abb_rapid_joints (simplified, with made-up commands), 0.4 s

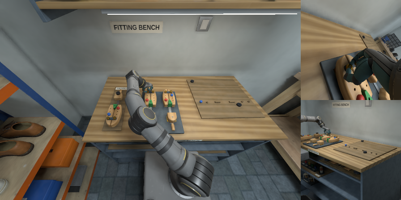R joints -57 64 -60 58 15 72 80, 580 177 60, 0 0 -100, 47 -88 0, 6, tips 14 26 90, 15 51 92, 6 38 53. Torso joints 474. Base. Head 0 49. Camera 17 159 623, 65 0 -76, 0 -100 0
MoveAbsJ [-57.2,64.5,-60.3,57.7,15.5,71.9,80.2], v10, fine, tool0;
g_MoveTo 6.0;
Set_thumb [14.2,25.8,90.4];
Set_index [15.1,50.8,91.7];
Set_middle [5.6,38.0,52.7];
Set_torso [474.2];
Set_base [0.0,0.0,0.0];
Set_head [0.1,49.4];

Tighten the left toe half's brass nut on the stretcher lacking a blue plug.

MoveAbsJ [-61.5,57.7,-58.7,70.1,13.2,57.1,66.6], v150, fine, tool0;
g_MoveTo 7.3;
Set_thumb [14.2,24.2,90.5];
Set_index [15.2,52.5,92.1];
Set_middle [5.6,37.7,52.9];
Set_base [0.0,0.2,0.0];
